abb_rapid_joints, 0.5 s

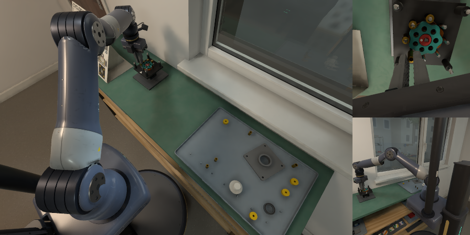R joints -41 66 39 0 74 21, 540 420 122, 0 -1 -100, 35 -93 1, 10. Torso joints 557. Base. Camera 207 -234 691, 32 40 -86, 70 -71 -7
MoveAbsJ [-41.3,66.3,39.3,-0.4,74.5,20.6], vmax, fine, tool0;
g_MoveTo 10.2;
Set_torso [556.8];
Set_base [0.0,0.0,0.0];

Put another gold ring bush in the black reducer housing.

MoveAbsJ [-41.4,67.6,40.0,-0.5,72.4,20.7], vmax, fine, tool0;
g_MoveTo 0.0;
